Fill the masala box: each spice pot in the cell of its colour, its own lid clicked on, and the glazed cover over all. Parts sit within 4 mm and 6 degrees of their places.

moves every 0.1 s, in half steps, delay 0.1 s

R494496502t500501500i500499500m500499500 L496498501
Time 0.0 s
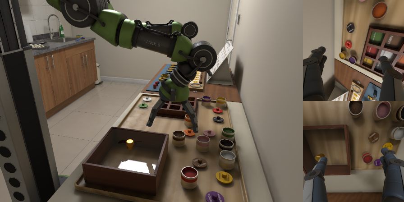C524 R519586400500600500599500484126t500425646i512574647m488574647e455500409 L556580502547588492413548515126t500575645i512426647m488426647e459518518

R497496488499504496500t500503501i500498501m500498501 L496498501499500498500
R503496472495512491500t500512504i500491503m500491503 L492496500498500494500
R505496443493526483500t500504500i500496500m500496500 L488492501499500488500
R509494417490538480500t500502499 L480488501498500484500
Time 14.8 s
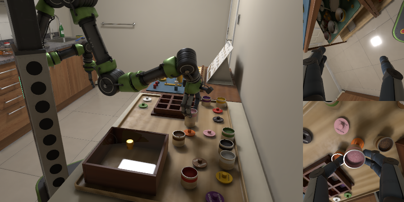C524 R544600457500600499438500422042t500471645i512531647m488530647e459575473 L413614609546582532432557453126t500575645i512426647m488426647e328569551

R463482633
R463482633
R463482633
R463482633
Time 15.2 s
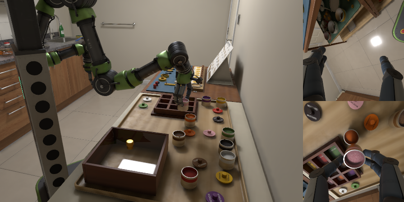C524 R538598479500600499438500422042t500471645i512530647m488530647e451578481 L413614609546582532432557453126t500575645i512426647m488426647e328569551

R463482633
R463482633
R463482633
R463482633
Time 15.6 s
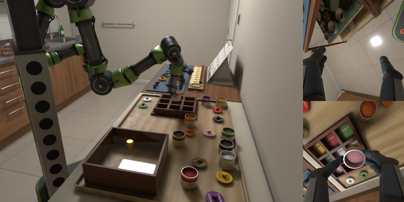C524 R532595502500600499438500422042t500471645i512530647m488530647e446580486 L413614609546582532432557453126t500575645i512426647m488426647e328569551

R463484633
R465488631
R468498620
R472512599
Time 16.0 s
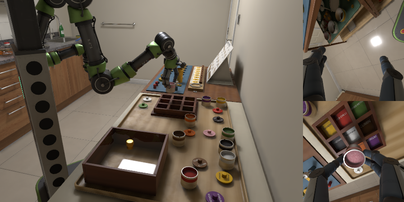C524 R527593524500600499438500422042t500471645i512530647m488530647e444580490 L412614609547582532432557453126t500575645i512426647m488426647e328569551

R479524571
R486534539
R494532514
R497524503
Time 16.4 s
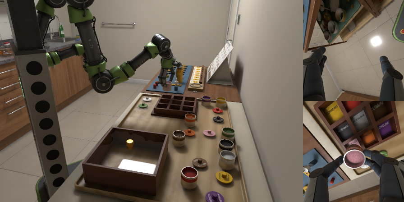C524 R524597535500600500438500422042t500471645i512530647m488530647e442580492 L412614609547582532432557453126t500575645i512426647m488426647e328569551

R499514498
hold
hold
hold
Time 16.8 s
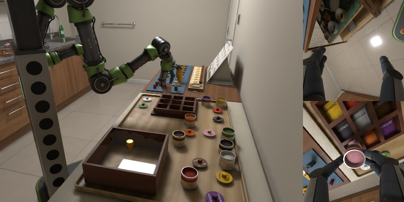C524 R524599535500600500438500422042t500471645i512530647m488530647e441580491 L412614609547582532432557453126t500575645i512426647m488426647e328569551

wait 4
R499500498
hold
hold
R498498499
hold
R498500499
R498516499
R498534501
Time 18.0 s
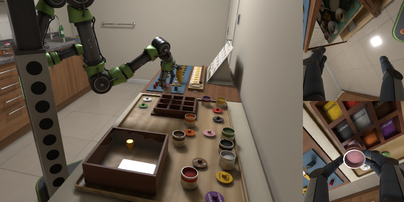C524 R524600535500600500438500422042t500471645i512530647m488530647e441580491 L412614609547582532432557453126t500575645i512426647m488426647e328569551

R498552501
R498560499
R498556499
R498544499
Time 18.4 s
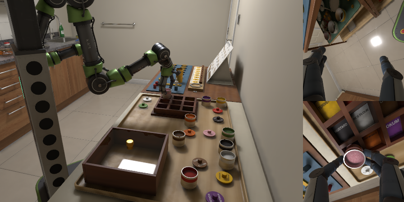C524 R524608535500600500438500422042t500471645i512530647m488530647e438581490 L412614609547582532432557453126t500575645i512426647m488426647e328569551

R498528499
hold
hold
hold
